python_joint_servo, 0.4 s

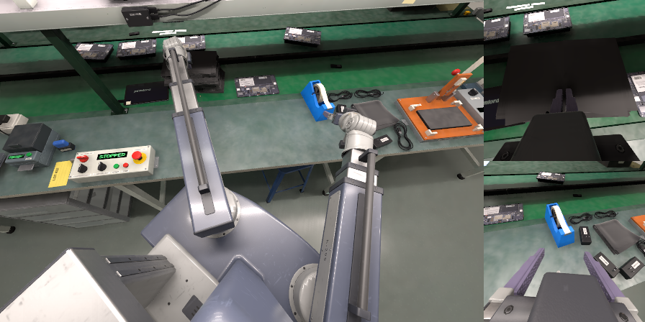R joints -18 27 32 9 -41 -11, 652 48 188, 69 32 -64, 42 -91 0, 80. L joints 55 113 120 10 -54 -16, 516 789 152, 45 41 -79, 67 -74 0, 6. Torso joints 612. Camera 9 40 782, 35 28 -89, 62 -79 0
right.servo_j([-0.311, 0.027, 0.032, 0.149, -0.709, -0.193])
right.gripper.move(0.080)
left.servo_j([0.967, 0.113, 0.120, 0.172, -0.939, -0.285])
left.gripper.move(0.006)
torso.move(0.612)

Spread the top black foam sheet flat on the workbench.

left.servo_j([0.976, 0.099, 0.107, 0.261, -0.750, -0.352])
left.gripper.move(0.000)
